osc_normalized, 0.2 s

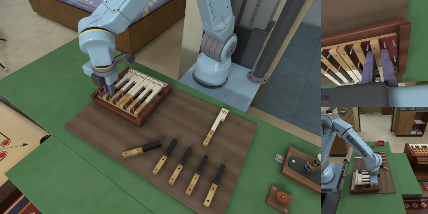R 502 -175 59, 0 1 -100, 5 -100 0, 11. Camera 787 209 520, -54 -36 -76, -57 82 1

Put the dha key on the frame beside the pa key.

[-0.001, 0.006, -0.002, 0.000, 0.000, 0.000, 0.26]
